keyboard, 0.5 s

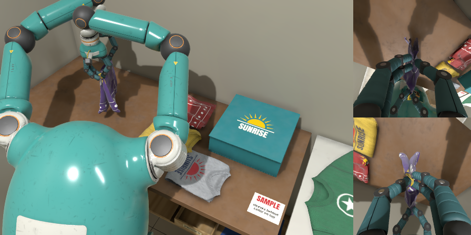R -280 678 969, 3 99 10, -100 3 -2, 0, tips 0 -10 145, 12 7 146, -12 4 147. L -278 680 1096, 3 99 -12, 100 -3 2, 2, tips 0 13 146, 12 -8 147, -12 -5 147. Base. Camera 897, 0 68 74, 100 0 0

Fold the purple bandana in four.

R> d3 r1 w1 q2 L> r1 q1 x2
